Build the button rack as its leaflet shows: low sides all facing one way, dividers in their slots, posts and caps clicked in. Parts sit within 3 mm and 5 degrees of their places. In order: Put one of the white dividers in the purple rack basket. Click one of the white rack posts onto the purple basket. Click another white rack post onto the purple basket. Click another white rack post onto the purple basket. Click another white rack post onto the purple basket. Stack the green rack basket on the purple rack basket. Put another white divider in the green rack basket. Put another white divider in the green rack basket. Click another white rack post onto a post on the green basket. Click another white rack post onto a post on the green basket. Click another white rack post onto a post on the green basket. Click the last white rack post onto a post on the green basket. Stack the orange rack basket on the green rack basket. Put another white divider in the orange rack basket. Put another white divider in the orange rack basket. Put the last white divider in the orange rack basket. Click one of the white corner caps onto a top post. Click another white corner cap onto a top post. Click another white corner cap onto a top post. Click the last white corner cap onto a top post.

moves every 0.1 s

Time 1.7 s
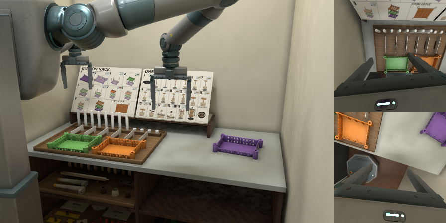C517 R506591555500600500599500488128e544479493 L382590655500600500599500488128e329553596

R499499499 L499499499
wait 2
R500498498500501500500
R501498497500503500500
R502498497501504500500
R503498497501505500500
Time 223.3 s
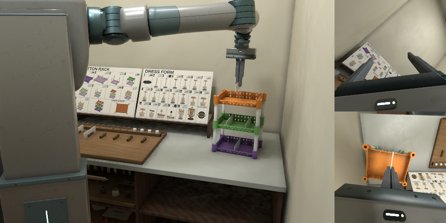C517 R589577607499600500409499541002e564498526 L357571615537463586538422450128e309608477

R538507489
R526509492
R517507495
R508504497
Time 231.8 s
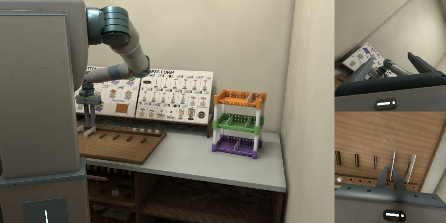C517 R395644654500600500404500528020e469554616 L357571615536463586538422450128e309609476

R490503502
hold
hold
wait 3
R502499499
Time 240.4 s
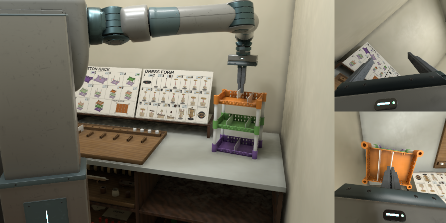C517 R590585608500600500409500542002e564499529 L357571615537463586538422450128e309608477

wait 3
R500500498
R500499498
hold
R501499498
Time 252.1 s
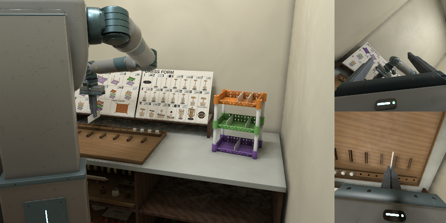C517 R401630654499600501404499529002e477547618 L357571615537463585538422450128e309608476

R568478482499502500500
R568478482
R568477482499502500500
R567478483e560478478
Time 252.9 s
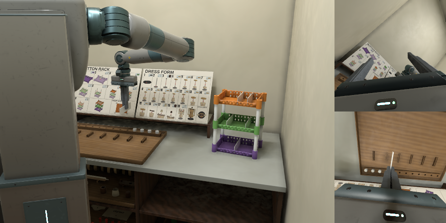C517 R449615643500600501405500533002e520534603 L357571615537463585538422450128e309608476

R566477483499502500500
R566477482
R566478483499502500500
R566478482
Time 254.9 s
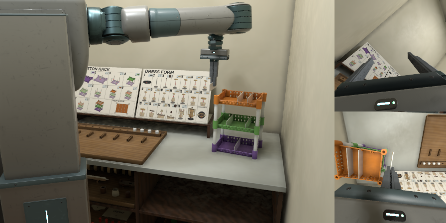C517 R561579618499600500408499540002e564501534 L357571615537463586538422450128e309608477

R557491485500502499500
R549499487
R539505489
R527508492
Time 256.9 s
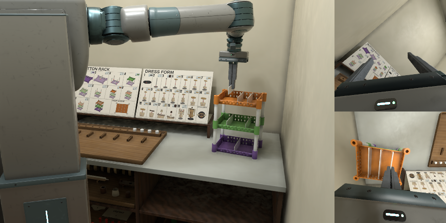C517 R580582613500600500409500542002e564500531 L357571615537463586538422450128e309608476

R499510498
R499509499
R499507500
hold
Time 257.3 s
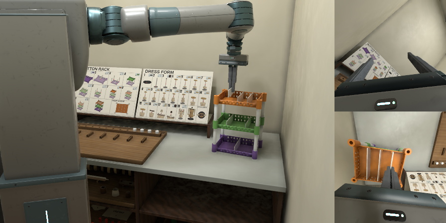C517 R580586613500600500409500542002e564500531 L357571615537463586538422450128e309608476

hold
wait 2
R500502500
R500506501
R500509501
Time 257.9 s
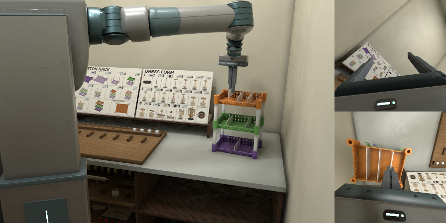C517 R580587613500600500409500542002e564500532 L357571615537463586538422450128e309608476

R499509500
hold
hold
hold
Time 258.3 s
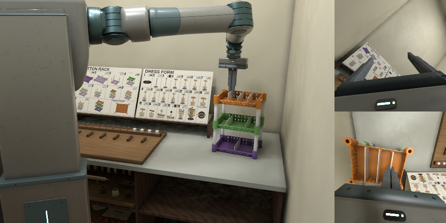C517 R580589614500600500409500542002e564500533 L357571615537463586538422450128e309608477

hold
R499503498
R499507498
R499509498
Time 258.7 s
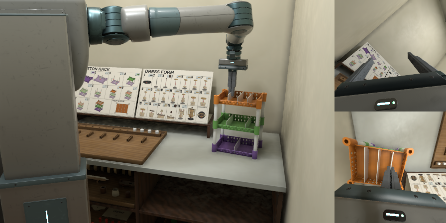C517 R580591614500600500409500542002e564500533 L357571615537463586538422450128e309608476

R499507499500500500512
hold
hold
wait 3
R499491499e500502497
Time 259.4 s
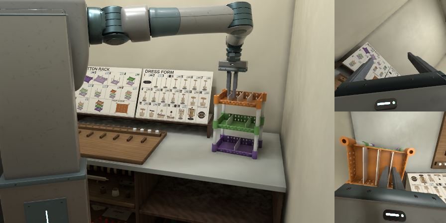C517 R580593614500600500409500542014e564501534 L357571615537463586538422450128e309608476

R498482499e501503497
R494471501500497500500
R486466505499492500500
R470475511499483500500
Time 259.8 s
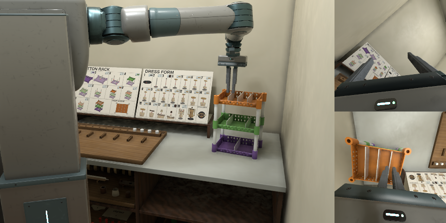C517 R578585614500600500408500539014e564501532 L357571615537463586538422450128e309608476

R454488518498474500520
R444499522498468500500
R440505524497465500500
R440514524497465500500
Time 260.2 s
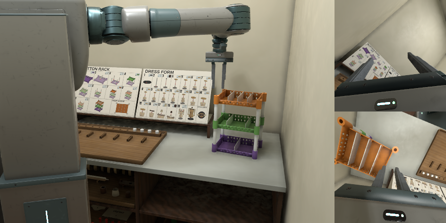C517 R562583621500600497400501507034e563503539 L357571615537463586538422450128e309608476

R441522523497466500500
R443530523498467501500
R445535522498468500500
R446538521498468500500
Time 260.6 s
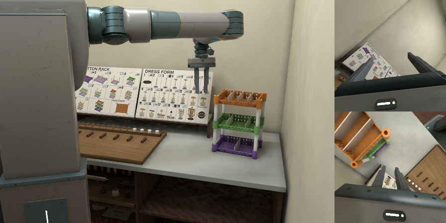C517 R543592629502600494405500468034e560508551 L357571615537463586538422450128e309608476

R446539521498468499500
R446539522498468499500
R446539522499468499500
R446539522499469499500
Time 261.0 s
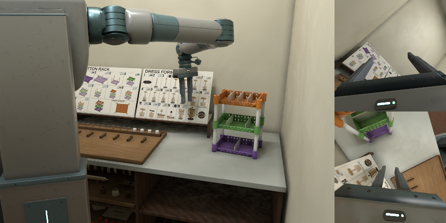C517 R525606636506600493423500436034e554516566 L357571615537463586538422450128e309608476

R446539522499469499500
R446538523499469499500e471526543
R447539522499468498500e467526544
R447538523500468498500
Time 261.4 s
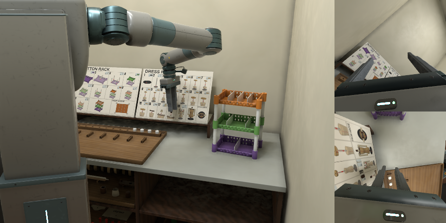C517 R507619644510599494451499413034e545525580 L357571615537463586538422450128e309608476

R447538522500469498500
R453539520500473498500
R461540516500478498500
R475539510500485499500
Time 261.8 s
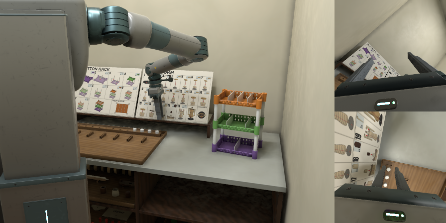C517 R493631650513599497479499402034e532534592 L357571615537463586538422450128e309608476

R487535505
R495527501501497500500
R498518499
R499509499
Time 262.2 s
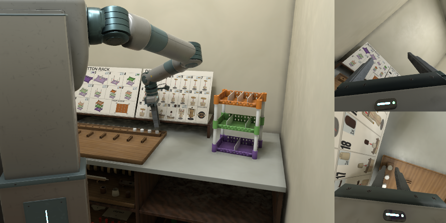C517 R488644652514599498489499401034e527539595 L357571615537463586538422450128e309608476

hold
hold
hold
hold
hold
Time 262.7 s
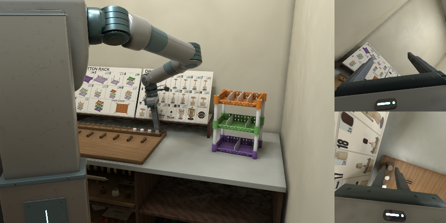C517 R488645653514599498489500401034e527540595 L357571615537463586538422450128e309608476

R499505499
R499511498
R499516498
R500516499
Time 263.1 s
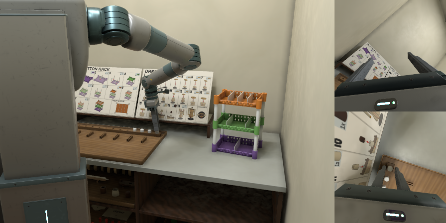C517 R488649652514599498489500401034e526542595 L357571615537463586538422450128e309608476

R499513499
R500510499
hold
hold
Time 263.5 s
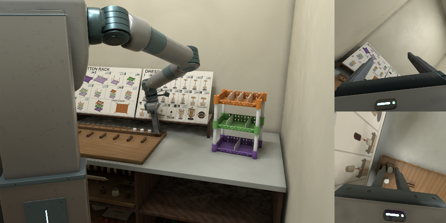C517 R488652652514599498489500401034e525544595 L357571615537463586538422450128e309608476

R499499499
R499499499501500500466
hold
hold
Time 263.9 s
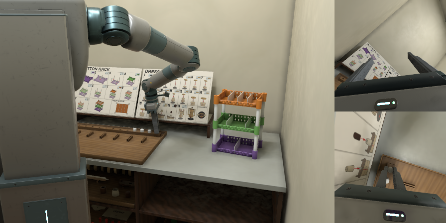C517 R488652652514599499489500401019e525544595 L357571615537463586538422450128e309608476

hold
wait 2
R500491499
R500481499
R501468499
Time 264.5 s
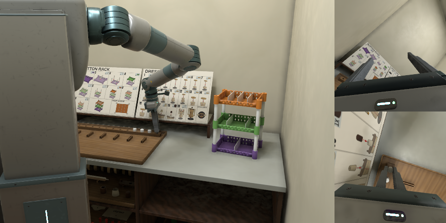C517 R488649652514599499489501401019e526543595 L357571615537463586538422450128e309608476

R505458497
R518453493499500500500
R531451489
R544453486
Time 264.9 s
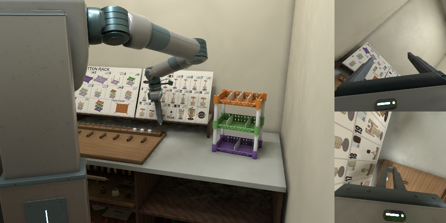C517 R495634650514599499489500401019e533535591 L357571615537463586538422450128e309608476

R550454484
R553456483
R553456483
R553457483
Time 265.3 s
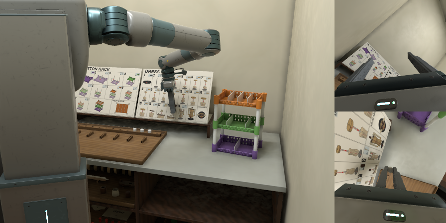C517 R513620646513599499489500401019e545525580 L357571615537463586538422450128e309608476

R553457482
R553457483
R553456483
R553457483
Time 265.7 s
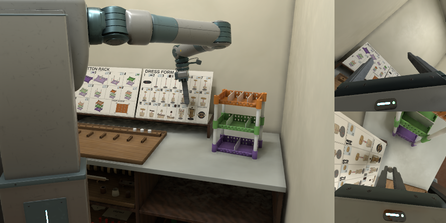C517 R531606640513599499489500401019e553517568 L357571615537463586538422450128e309608476

R553456482
R553457483
R553456483
R553457483
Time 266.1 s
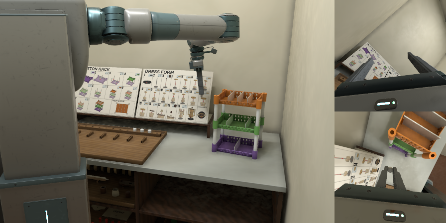C517 R549591635513599498489500401019e559510556 L357571615537463586538422450128e309608476

R554457482
R556461482
R558466481
R561476480
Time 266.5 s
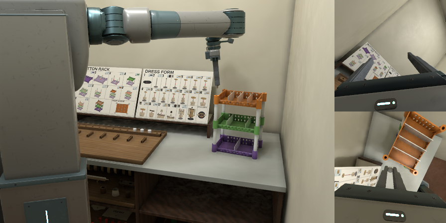C517 R568579630513599498489500401019e561505547 L357571615537463586538422450128e309608476

R564483480e504497483
R565489479e503499487 Le502501500
R566490479e502501491
R566491479
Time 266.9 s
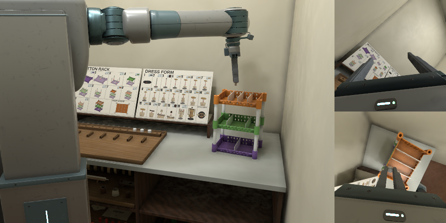C517 R590575624513599498489500401019e563504542 L357571615537463586538422450128e309609477

R566492479
R562495480
R556499482
R547504485
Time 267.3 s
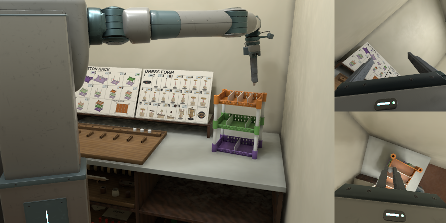C517 R610575618512599498489500401019e562505543 L357571615537463586538422450128e309609476

R538508487
R526508491
R517506494
R508503496
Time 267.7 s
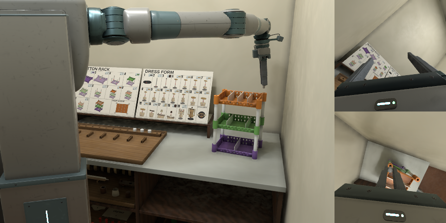C517 R619577615513599498489500401019e562506546 L357571615537463586538422450128e309609476

hold
hold
hold
R500505499
R500511499
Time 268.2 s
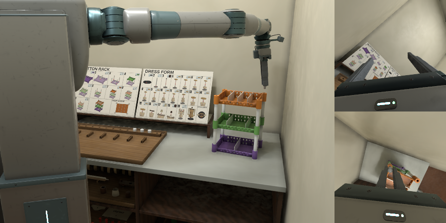C517 R620578615514599498489500401019e562506547 L357571615537463586538422450128e309609476

R500514499
R499513499501500500500
R499512499
R499513498
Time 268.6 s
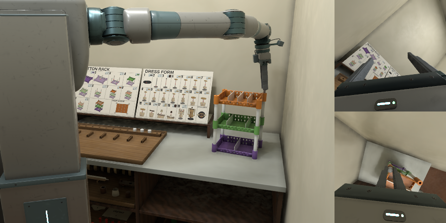C517 R620583615514599499489500401019e561506547 L357571615537463586538422450128e309609476

R499513498
R499513499
R499511499
R498509499
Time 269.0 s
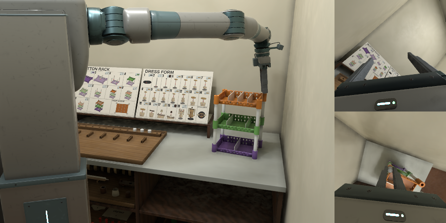C517 R620587615514599499489501401019e561507548 L357571615537463586538422450128e309609476

R499509499
R499507499
R499501499
R499494499
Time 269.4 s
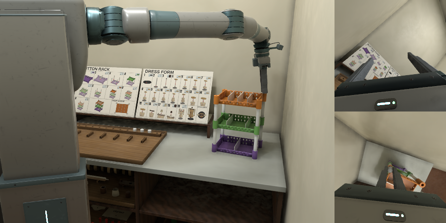C517 R620587615514599499489501401019e561507548 L357571615537463586538422450128e309609477

R499492499
R499491498
hold
hold
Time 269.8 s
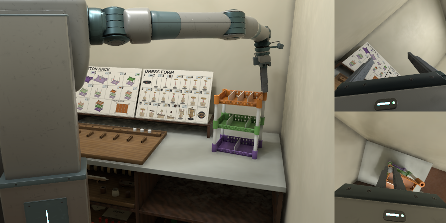C517 R620585615514599499489500401019e561507547 L357571615537463586538422450128e309609476

hold
hold
hold
R499502499
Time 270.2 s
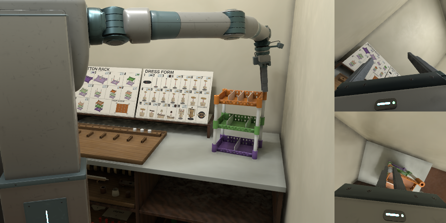C517 R620585615514599499489501401019e561506547 L357571615537463586538422450128e309609476

R499504499500500500515
hold
hold
R499500498
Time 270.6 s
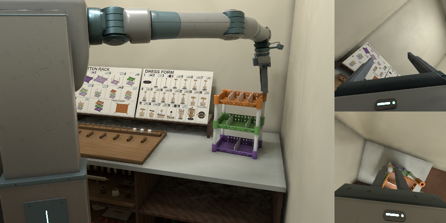C517 R620586615513599499489500401034e561507548 L357571615537463586538422450128e309609476

R499499498
hold
hold
R499490499
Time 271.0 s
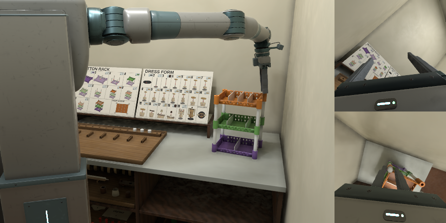C517 R620587615513599499489500401034e561507547 L357571615537463586538422450128e309609476

R497482499
R487476502500502500500
R475476505500505501500
R457484511500509501500
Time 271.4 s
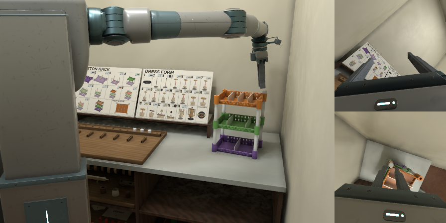C517 R617581616513599499487500401034e562505545 L357571615537463586538422450128e309609476

R443494515500512501500
R433502518500513502500
R430506518501514502500
R430507518501515503500
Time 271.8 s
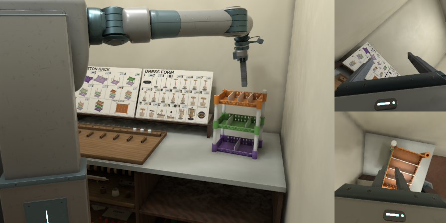C517 R594580622512599497471501404034e562504543 L357571615537463586538422450128e309609476

R429507518501515503500
R429506519501515503500
R429507519501515503500
R430511519501514503500
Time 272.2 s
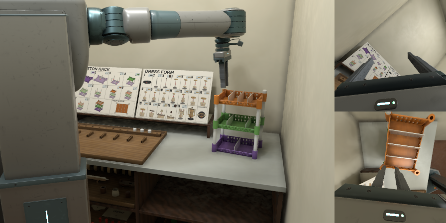C517 R571583629509600496455501411034e562505546 L357571615537463586538422450128e309609476

R432517518501514503500
R435525517501513502500
R437531517501513502500
R439535516501513502500
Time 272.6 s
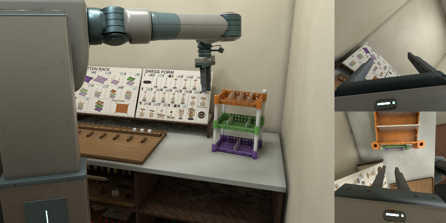C517 R550592635506600496441501419034e560509553 L357571615537463586538422450128e309609476

R439537516501512502500e489514532
R440537516501512502500e487513533
R440536516502512502500
R441536516502513502500
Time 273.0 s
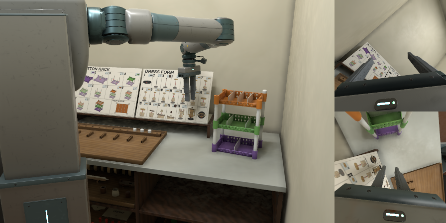C517 R530605640504600496430500428034e555514564 L357571615537463586538422450128e309608476

R440536516502513501500
R440537516501512501500
R440537516501512501500
R440537516502512502500
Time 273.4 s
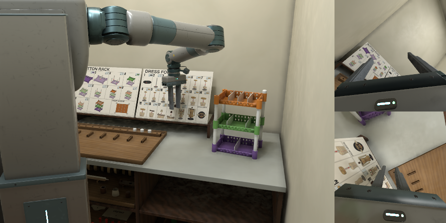C517 R512616645503600497422500438034e548521576 L357571615537463586538422450128e309608476

R440537517502512501500
R440536516502512501500
R441536516502512501500e466526535
R445535515502512501500
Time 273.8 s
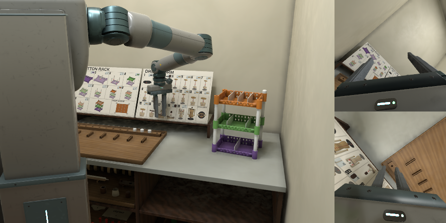C517 R490630651501600498413500451034e538530588 L357571615537463586538422450128e309608476

R451534514502510501500
R463532510502508501500
R475530506
R486524503501503500500
